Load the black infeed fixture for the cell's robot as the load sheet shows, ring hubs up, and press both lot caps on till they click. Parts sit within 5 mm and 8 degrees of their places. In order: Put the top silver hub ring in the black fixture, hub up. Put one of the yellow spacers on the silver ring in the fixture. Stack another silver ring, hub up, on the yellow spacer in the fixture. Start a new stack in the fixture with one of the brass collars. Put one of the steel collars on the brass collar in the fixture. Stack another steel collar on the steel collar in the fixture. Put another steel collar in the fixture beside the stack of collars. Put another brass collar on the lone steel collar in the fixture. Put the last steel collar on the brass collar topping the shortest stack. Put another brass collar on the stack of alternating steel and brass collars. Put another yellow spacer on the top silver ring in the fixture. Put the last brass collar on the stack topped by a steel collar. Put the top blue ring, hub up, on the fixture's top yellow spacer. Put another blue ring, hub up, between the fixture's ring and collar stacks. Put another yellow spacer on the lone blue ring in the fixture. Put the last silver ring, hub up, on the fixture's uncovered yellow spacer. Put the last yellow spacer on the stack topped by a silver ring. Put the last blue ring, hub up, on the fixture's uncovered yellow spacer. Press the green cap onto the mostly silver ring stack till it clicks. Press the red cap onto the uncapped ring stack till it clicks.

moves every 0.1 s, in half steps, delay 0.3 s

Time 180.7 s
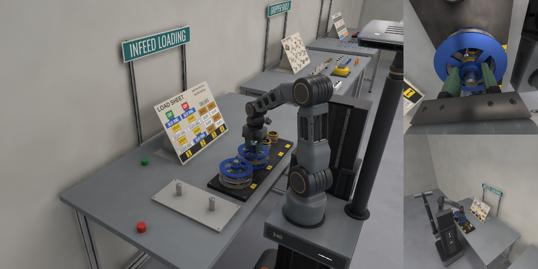C528 R553679554500600500582500442042e584586489

hold
hold
R498468502
R490436500502498498495
R456426498505488497500
R418438495509478494500
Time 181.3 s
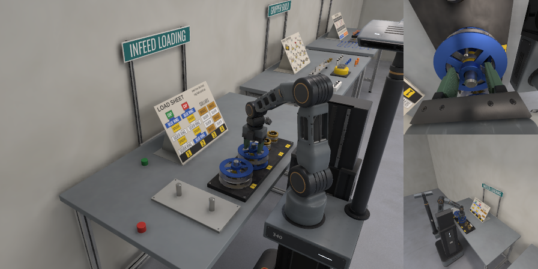C528 R553679554500600500582500442054e584586489

R387464495512472492500
R375488493516468493500
R371500493516466493500
R367502492517466495500
R365502491517466497500
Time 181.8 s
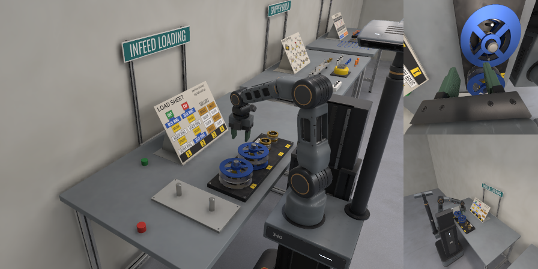C528 R535664553504600508590500456049e583586486

R367504494519466497500
R367504494519466497500
R365502493518466499500
R365502493518466501500
R365504495518464503500
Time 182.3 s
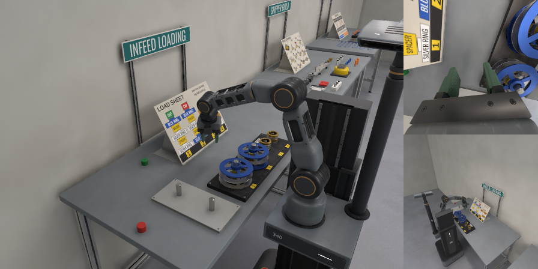C528 R501664551504597525599499485049e567590493

R364512499518464503500
R367520504520464504500
R370532513519462506500
R372542519521462508500
R381554529521462510500
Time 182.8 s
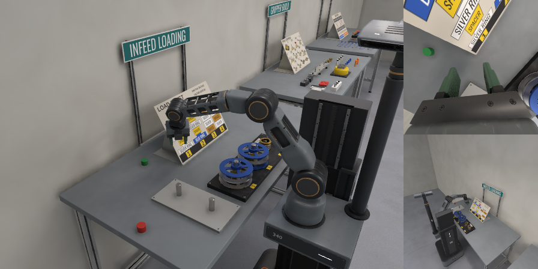C528 R466665550494592539599500515049e546601497

R390562535519462510500
R408566538515466509500
R428560536513472508500
R452546530511480508500
R469530523507488505500
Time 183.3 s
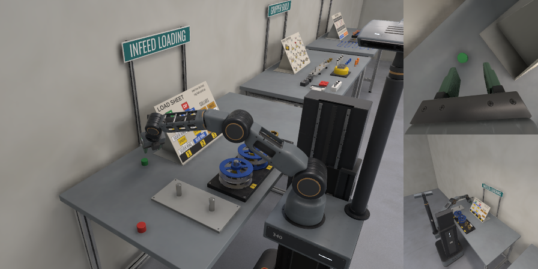C528 R435677556474583549588500547049e527623501

R485516514504494503500
hold
hold
hold
hold
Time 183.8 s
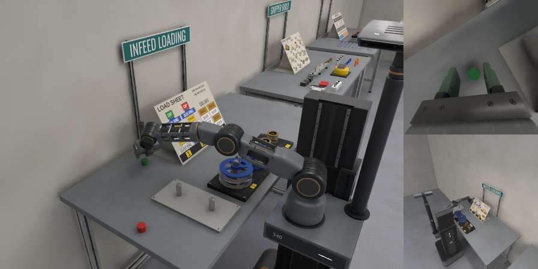C528 R425685561465579550582500557049e521639504

R504514503
R506528503
R504538503
R502538500
R502536500
R500532500
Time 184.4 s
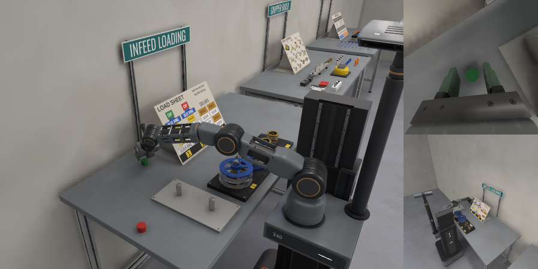C528 R426689562465579550582500558049e521639505

R500518500
hold
hold
R500500500500500500469
hold
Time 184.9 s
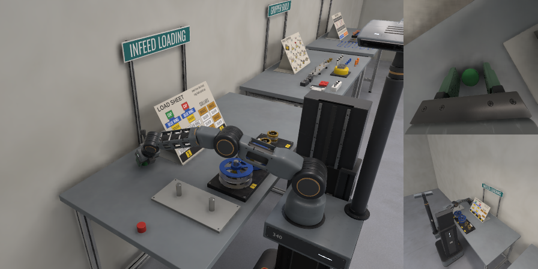C528 R426696562465579550582500558049e520641505

hold
hold
hold
hold
hold
hold
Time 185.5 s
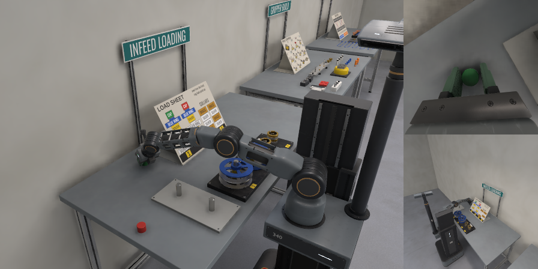C528 R426696562465579550582500558034e520641505

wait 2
R509470496
R525442488500504500500
R553438475500508500500
R578462464500512500500
R595472457500514500500
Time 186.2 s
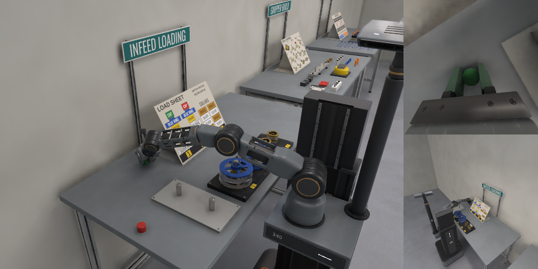C528 R427693561465579551582500557031e521639505

R611472451498516498500
R620472447498518498500
R624472446500518498500
R624472444500518498500
R624470446498520498500
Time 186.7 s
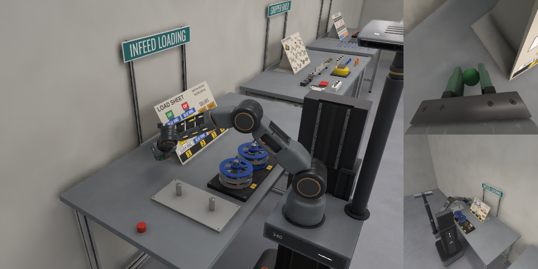C528 R450683551470579554588500548031e534612498

R622470445498520500500
R622472445500520500500
R624472444500518498500
R624470444498518498500
R622470445498518498500
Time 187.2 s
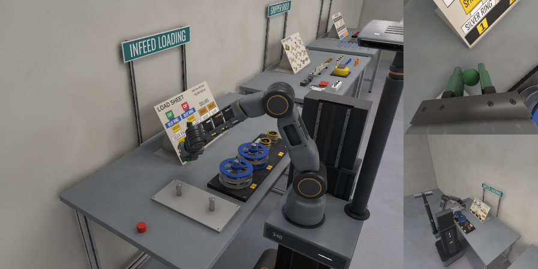C528 R482675536479579558594501533031e557593487

R622472445500520498500
R615474448500518498500
R602476454498516498500
R582480464498514498500
R558486474500510498500
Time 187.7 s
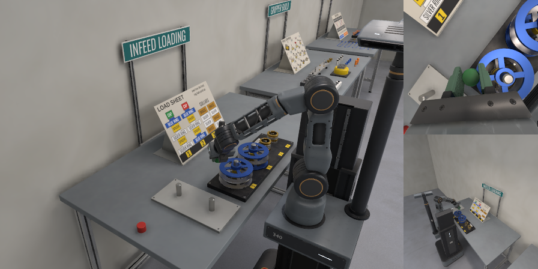C528 R514668522488578561598501518031e586585477

R533492484500506498500
R514496492
hold
hold
hold
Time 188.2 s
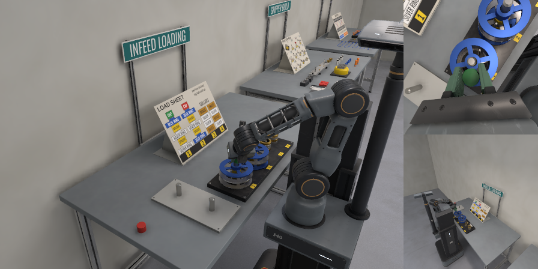C528 R530665515494579561600500510031e607587475

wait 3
R497502526
R496506546
R494514544
R495520528500500502500
R497526514
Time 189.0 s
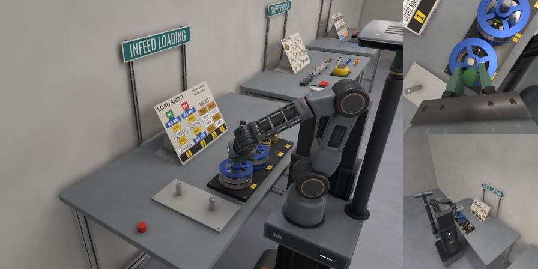C528 R530665516495579561600500509031e606587474

R501528506
R500520500
R500512498
hold
hold
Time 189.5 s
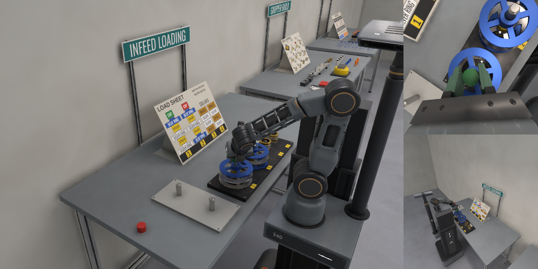C528 R529670523494579561600500509031e601586474

R500504500
R500510500
R498514500
R498514500
R500514500
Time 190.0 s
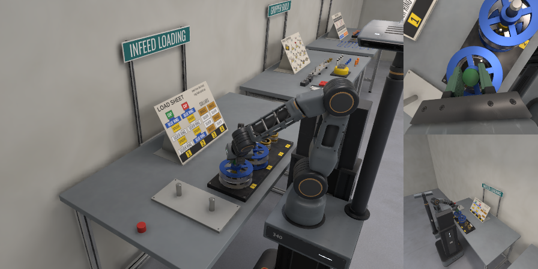C528 R529672523494579561600500509031e600585474

hold
hold
R498504502
R498498502
R498496502
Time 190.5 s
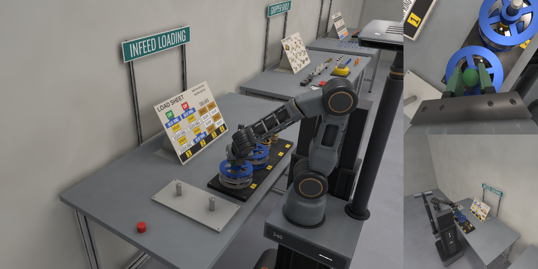C528 R530672523494578562600501509031e599585474

hold
hold
R500500500
hold
hold
hold
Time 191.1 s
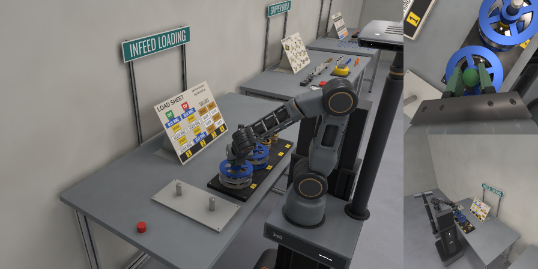C528 R530672523494579561600500509031e599585474

R500500500500500500511
hold
hold
hold
hold
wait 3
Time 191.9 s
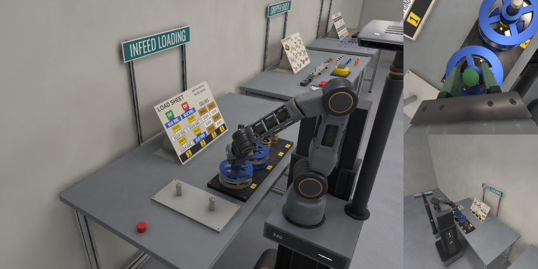C528 R530672523494579561600501509042e599585474

R496464499
R487434494498500500507
R455448467490500498500
R418488440482500497500
R394518424478500496500
R391530419478500498500
R391536417476500498500
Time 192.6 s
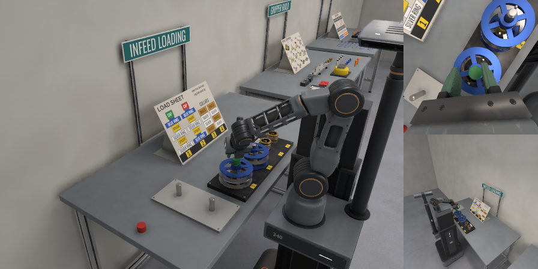C528 R526663520494581559600501509042e602586474

R391538419476500498500
R391538419476500500500
R391536419476500500500
R391536419476500500500
R391536417476500500500
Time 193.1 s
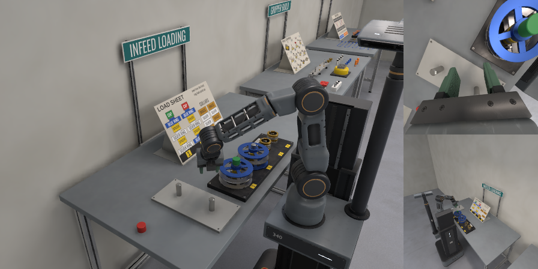C528 R498670500497591542600499509049e575586477

R391536417476500500500
R391536417476500498500
R391538419476500498500
R393536419478500500500
R405532430480500500500
